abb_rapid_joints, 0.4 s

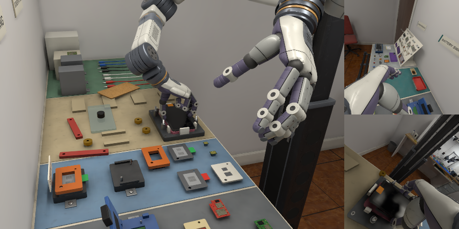R joints 47 18 -85 80 86 -91 -116, 340 -47 36, -3 0 -100, -100 6 3, 67, tips 15 5 124, 24 87 125, 6 87 125, -10 43 56, -22 42 50. L joints -20 64 8 138 15 -89 142, 447 428 306, 70 -12 -70, -3 -99 13, 96, tips 15 12 123, 21 -106 124, 4 -106 125, -13 -107 122, -28 -104 102. Torso joints 898. Base. Camera 674 750 480, -33 -83 -46, -93 36 3
T_ROB_R: MoveAbsJ [46.5,17.8,-84.6,79.8,85.9,-91.4,-115.6], vmax, fine, tool0;
T_ROB_R: g_MoveTo 66.7;
T_ROB_R: Set_thumb [15.3,5.1,124.3];
T_ROB_R: Set_index [23.5,86.9,125.2];
T_ROB_R: Set_middle [6.1,86.7,125.4];
T_ROB_R: Set_ring [-10.3,43.2,55.9];
T_ROB_R: Set_little [-22.0,41.8,50.4];
T_ROB_L: MoveAbsJ [-19.6,64.0,8.4,137.8,14.9,-88.7,142.1], vmax, fine, tool0;
T_ROB_L: g_MoveTo 96.0;
T_ROB_L: Set_thumb [15.0,12.0,123.1];
T_ROB_L: Set_index [21.1,-105.6,124.2];
T_ROB_L: Set_middle [4.0,-106.2,125.3];
T_ROB_L: Set_ring [-12.6,-106.9,121.5];
T_ROB_L: Set_little [-28.2,-104.4,102.2];
Set_torso [898.1];
Set_base [0.0,0.0,0.0];

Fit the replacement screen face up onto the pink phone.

T_ROB_R: MoveAbsJ [46.5,17.7,-84.7,79.7,86.0,-91.5,-115.8], vmax, fine, tool0;
T_ROB_R: g_MoveTo 82.4;
T_ROB_R: Set_thumb [15.5,-4.2,124.3];
T_ROB_R: Set_index [23.5,97.3,125.1];
T_ROB_R: Set_middle [6.1,97.0,125.5];
T_ROB_R: Set_ring [-10.3,42.2,57.9];
T_ROB_R: Set_little [-21.4,41.0,50.9];
Set_base [0.0,0.2,0.0];
